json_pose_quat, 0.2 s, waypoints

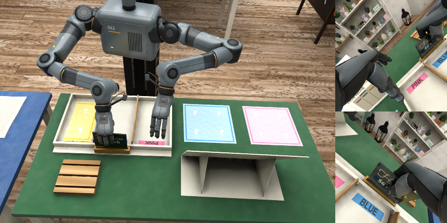R 594 70 898, 2 -1 -100, 95 31 1, 1, tips 17 36 124, 24 55 125, 6 54 124, -13 51 121. L 518 260 974, 0 1 -100, -100 0 0, 96, tips 17 13 122, 29 -106 123, 6 -107 125, -18 -107 121. Base. Camera 1202 413 1825, -66 -11 -74, -21 98 4
{"right": {"position": [0.594, 0.070, 0.898], "rotation": [0.010, 0.586, 0.810, 0.001], "gripper": 0.001, "thumb": [0.017, 0.036, 0.124], "index": [0.024, 0.055, 0.125], "middle": [0.006, 0.054, 0.124], "ring": [-0.013, 0.051, 0.121]}, "left": {"position": [0.518, 0.260, 0.974], "rotation": [0.000, -0.708, 0.706, 0.004], "gripper": 0.096, "thumb": [0.017, 0.013, 0.122], "index": [0.029, -0.106, 0.123], "middle": [0.006, -0.107, 0.125], "ring": [-0.018, -0.107, 0.121]}, "base": [0.000, 0.000, 0.000]}

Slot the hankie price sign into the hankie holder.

{"right": {"position": [0.594, 0.071, 0.893], "rotation": [0.011, 0.585, 0.811, 0.001], "gripper": 0.000, "thumb": [0.018, 0.049, 0.119], "index": [0.023, 0.046, 0.122], "middle": [0.006, 0.053, 0.123], "ring": [-0.013, 0.049, 0.120]}, "left": {"rotation": [0.002, -0.705, 0.709, 0.002]}, "base": [0.000, 0.000, 0.001]}
